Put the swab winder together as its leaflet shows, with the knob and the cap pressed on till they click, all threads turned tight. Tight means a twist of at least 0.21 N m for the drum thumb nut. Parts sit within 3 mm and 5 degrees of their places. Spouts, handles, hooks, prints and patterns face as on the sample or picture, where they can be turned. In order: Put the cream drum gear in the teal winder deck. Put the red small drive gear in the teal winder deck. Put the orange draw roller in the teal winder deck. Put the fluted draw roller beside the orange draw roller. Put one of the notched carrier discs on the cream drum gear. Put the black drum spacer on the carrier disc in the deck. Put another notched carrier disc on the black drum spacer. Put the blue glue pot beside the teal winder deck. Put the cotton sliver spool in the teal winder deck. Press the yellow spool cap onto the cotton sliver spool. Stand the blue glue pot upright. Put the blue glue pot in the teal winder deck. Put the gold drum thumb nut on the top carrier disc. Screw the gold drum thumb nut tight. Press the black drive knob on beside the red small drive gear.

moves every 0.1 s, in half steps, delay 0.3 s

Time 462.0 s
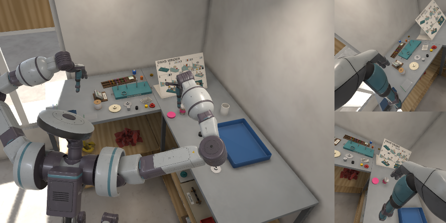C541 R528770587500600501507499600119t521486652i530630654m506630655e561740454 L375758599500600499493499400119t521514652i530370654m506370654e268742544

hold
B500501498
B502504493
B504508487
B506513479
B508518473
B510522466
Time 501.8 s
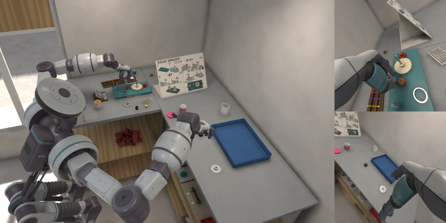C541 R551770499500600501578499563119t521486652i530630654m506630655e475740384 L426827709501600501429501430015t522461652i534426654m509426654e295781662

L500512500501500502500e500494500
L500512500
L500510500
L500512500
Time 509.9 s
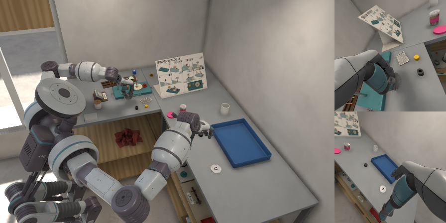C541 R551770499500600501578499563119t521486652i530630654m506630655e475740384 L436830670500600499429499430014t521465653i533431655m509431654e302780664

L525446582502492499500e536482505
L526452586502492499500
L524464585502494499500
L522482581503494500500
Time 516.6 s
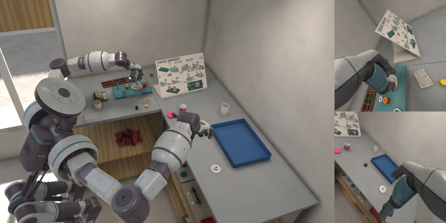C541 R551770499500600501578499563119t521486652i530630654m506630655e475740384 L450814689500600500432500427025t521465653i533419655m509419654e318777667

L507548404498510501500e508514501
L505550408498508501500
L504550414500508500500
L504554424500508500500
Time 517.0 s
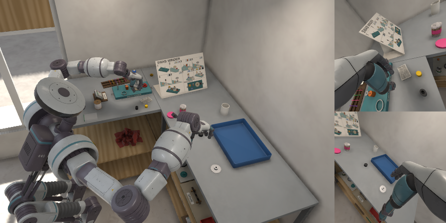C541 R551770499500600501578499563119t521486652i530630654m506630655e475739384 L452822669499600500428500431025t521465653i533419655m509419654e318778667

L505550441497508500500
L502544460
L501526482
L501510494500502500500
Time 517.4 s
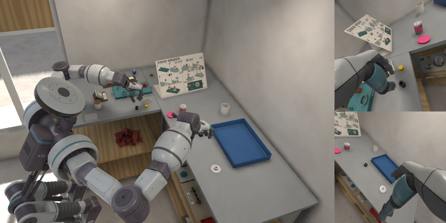C541 R551770499500600501578499563119t521486652i530630654m506630655e475739384 L453832652500600500424500435025t521465653i533419655m509419654e320782667

Le498492501
hold
hold
L500508500
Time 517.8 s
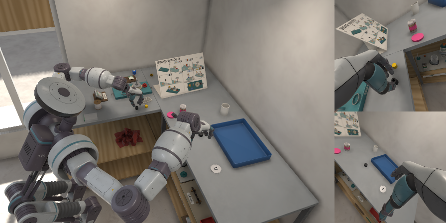C541 R551770499500600501578499563119t521486652i530630654m506630655e475739384 L453837648500600500422499437025t521465653i533419655m509419654e322785667

L500520500498498501500
L500528500
L500526500
L500524500
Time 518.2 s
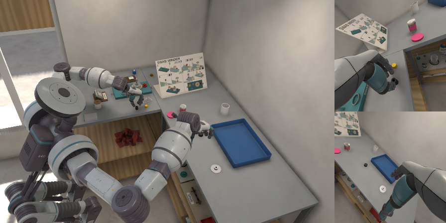C541 R551770499500600501578499563119t521486652i530630654m506630655e475740384 L453838648499600499423499437025t521465653i533419655m509419654e321784667

L500520500
L500514500
hold
hold
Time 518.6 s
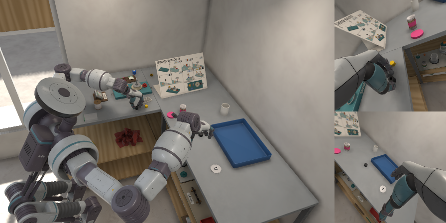C541 R551770499500600501578499563119t521486652i530630654m506630655e475740384 L453843648499600499423499436025t521465653i533419655m509419654e322787667

hold
Lt500497500i500504500m500503500
Lt500496500i500506500m500505500
Lt500496500i500506500
Lt500496500i500506500m500505500
Lt500496500i500506500m500505500
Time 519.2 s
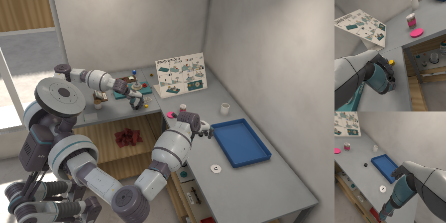C541 R551770499500600501578499563119t521486652i530630654m506630655e475740384 L453844648499600499423499436024t521464653i533420655m509420654e322787667

Lt500501500i500501499m500505500
Lt500498499i500502499m500500499
Lt501493498i499504499m500501499
Lt501490498i499505499m500501499
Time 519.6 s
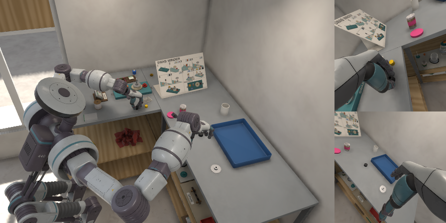C541 R551770499500600501578499563119t521486652i530630654m506630655e475740384 L453844648499600499423499436014t521461653i534427655m509426655e322787667

Lm500503499
L500490500i499505498
L500474503t502492498i499506498m499504498
L498454517e493478500
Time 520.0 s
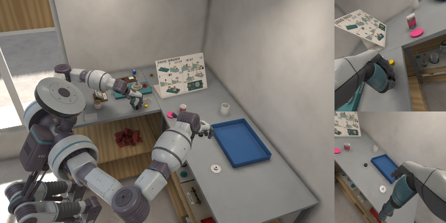C541 R551770499500600501578499563119t521486652i530630654m506630655e475740384 L453844648499600499423499436013t521460653i534428655m509426654e322787667

L498442540502498499500t502491498e487472500
L496436564502496499500m500503499e482472499
L494440580500494500500
L492444589500494500500
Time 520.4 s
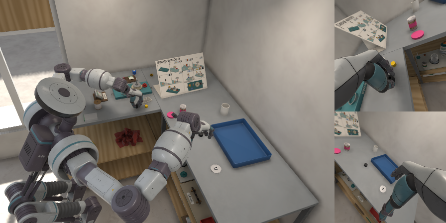C541 R551770499500600501578499563119t521486652i530630654m506630655e475740384 L453840649499600499423498436012t521459653i534428655m509427654e321785667

L492448594502494499500t502491497
L493450596502494499500t502489497i499507498m500504499
L493452596502494499500e492482499
L493456596e494482499
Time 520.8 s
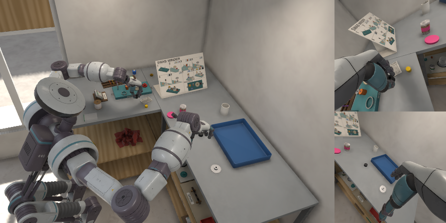C541 R551770499500600501578499563119t521486652i530630654m506630655e475739384 L452827665499600499425499433011t521459653i534428655m509427654e318781667

L493458599502496499500t503489497e497484500
L493466599502494499500
L491472597502494499500
L493484583502496499500
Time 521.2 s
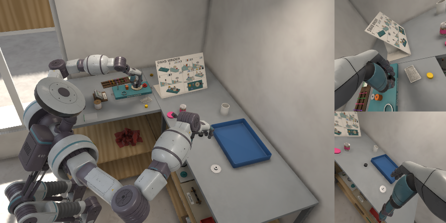C541 R551770499500600501578499563119t521486652i530630654m506630655e475739384 L450817685500600500428500431011t521459653i534428655m509427654e316777666

L494500565503496500500
L498508540
L499506518
hold
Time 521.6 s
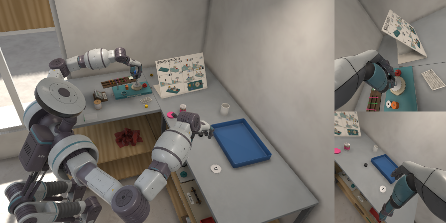C541 R551770499500600501578499563119t521486652i530630654m506630655e475740384 L448811704501600500430500428011t521459653i535428655m509428654e317776666

L499500498502500499500
Li498508497m500504498
hold
L500504500
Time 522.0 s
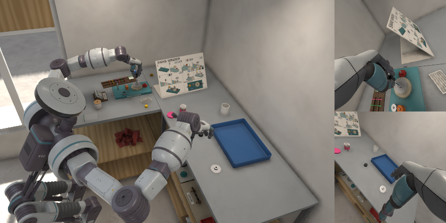C541 R551770499500600501578499563119t521486652i530630654m506630655e475740384 L448812710500600501431501428011t521459653i535428655m509428654e318777667

L500506500499498498500
L500510500
L500510500499500498500
L500512500
